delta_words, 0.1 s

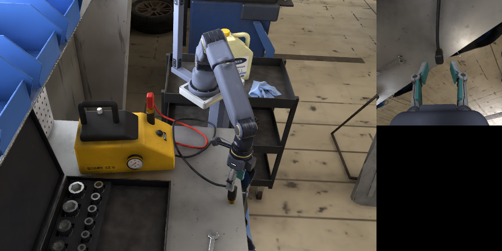R 191 904 769, 0 100 0, 60 0 80, 50. Camera 1890, 3 66 75, 100 -4 0

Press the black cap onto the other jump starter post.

R away 1 tipaway 0
